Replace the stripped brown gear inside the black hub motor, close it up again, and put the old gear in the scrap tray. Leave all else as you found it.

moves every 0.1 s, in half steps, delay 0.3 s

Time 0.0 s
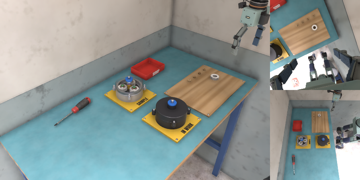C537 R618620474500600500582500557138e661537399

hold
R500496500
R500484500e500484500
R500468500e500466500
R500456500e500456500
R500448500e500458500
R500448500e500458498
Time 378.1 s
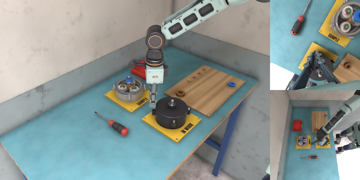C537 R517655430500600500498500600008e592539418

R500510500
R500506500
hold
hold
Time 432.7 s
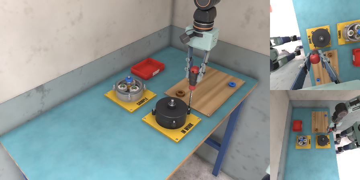C537 R555622430500600500437500577031e615511380

R500508502500616500500
R502508504498616500500e490502492
R502508504498614502500e490502490
R502508502500616500500
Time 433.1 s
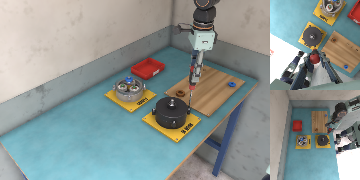C537 R555622431500600500518500598031e614511379

R502508500500616500500
R502508500500614500500
R502508500500616500500
R502508500500618500500
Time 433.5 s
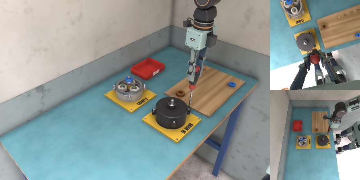C537 R556622431500600500586500551031e612511377

R502508500500614500500
R502508500500616500500
R502508498500616500500
R502506498500616500500
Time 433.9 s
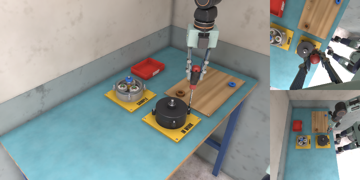C537 R556622431500600500595500469031e611511376

R500506498500614500500
R500506498500608500500
R500506500500568500500
R500506500500524500500
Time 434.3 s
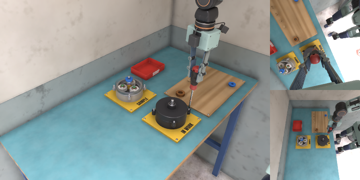C537 R557622431500600500539500408031e611511374

hold
hold
R500498500
R500490500502492500500
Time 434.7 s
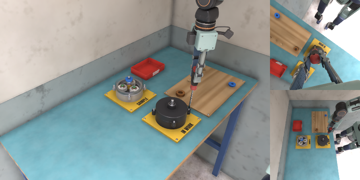C537 R557622430500600500509500400031e610511374

R500490500502454500500
R500494500502410500500
R498498502500390500500
R498500504500386500500
R500500502500388500500
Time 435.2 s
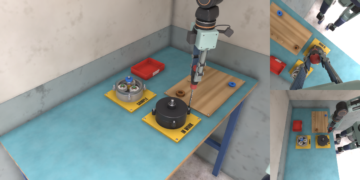C537 R557621430500600500533501405031e612511374

R500500502502386500500
R498498502502384500500
R498500500500388500500
R496500500500386500500
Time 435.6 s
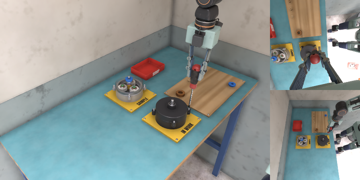C537 R557621431500600500593500462031e613511376

R496500500500384500500
R498500498502386500500
R498500498502386500500
R498498498502384500500
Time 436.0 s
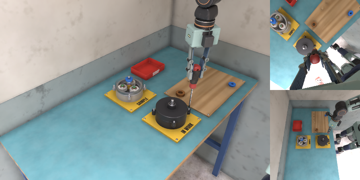C537 R556621431499600500589501545031e613511377

R498498498500386500500
R500500498500388500500
R500500498502386500500
R500500498502384500500
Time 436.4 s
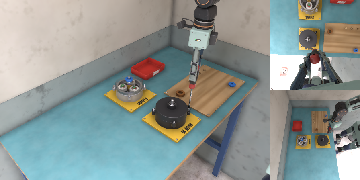C537 R555621431500600500524500597031e614511379

R500500496502384500500
R500500498500388500500
R502498498500386498500
R502500498502386500500
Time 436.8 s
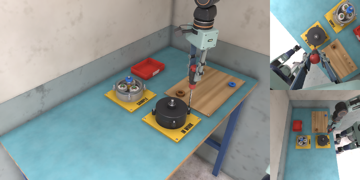C537 R555621430500600500443500582031e616510379

R502500498502394500500
R502500498500434500500
hold
R500502500
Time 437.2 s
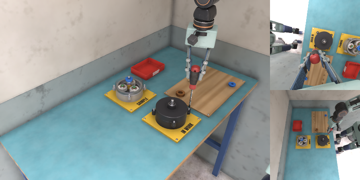C537 R556621430500600500401500511031e617510380

R500504500500500500500e494500496
R500508500
R500510500500508500500
R500508502500548500500
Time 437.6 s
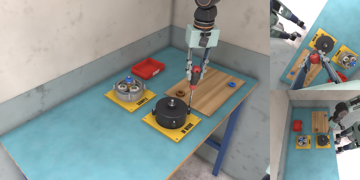C537 R556621430500600500400500491031e616510380

R498504502500590500500
R498504502500610500500
R498504502498616500500
R500504504498616500500
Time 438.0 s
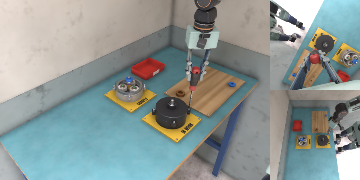C537 R556622430500600500401500515031e615511380

R500506502500614500500
R500504502500616500500
R500504502500618500500
R500504504498616500500
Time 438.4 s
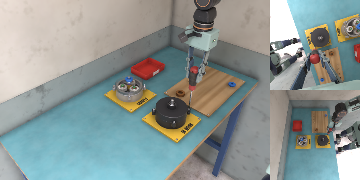C537 R555622430500600500445500584031e614511379

R502506504498614500500
R502506502500616500500
R502504500500616500500e490500488
R502506500500616500500
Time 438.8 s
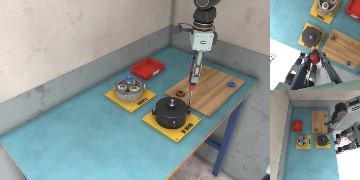C537 R555622431500600500528500596031e613511379

R502506500498618500500
R502506500498618500500
R502506500500616500500
R502506498500616500500
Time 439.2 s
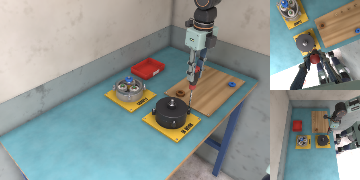C537 R556622431500600500591500542031e611511376

R502506498500616500500
R502506498500614500500
R502506498498618500500
R500506498500616500500
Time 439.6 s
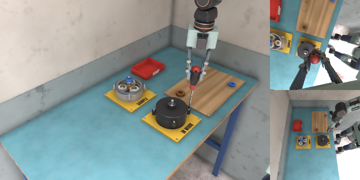C537 R556622431500600500591500459031e611511375

R500506498500608500500
R500506498500568500500
R500506500500528500500
hold
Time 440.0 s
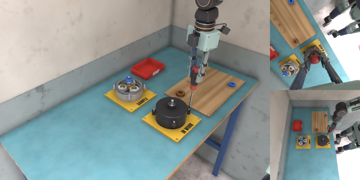C537 R557622430500600500530500405031e610511373

hold
R500498502
R500490502500492500500
R500490502500452500500
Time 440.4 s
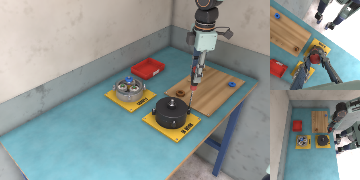C537 R557622430500600500509500400031e610511373

R500494502500410500500
R500498502500392500500
R500500502502384500500
R500500502502384500500
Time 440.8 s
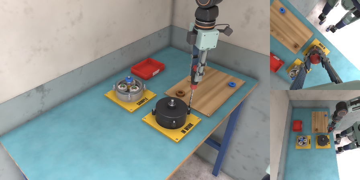C537 R557621431500600500542500409031e611511374

R498500502500386500500
R496500502500388500500
R498500502500386500500
R498500500500384500500
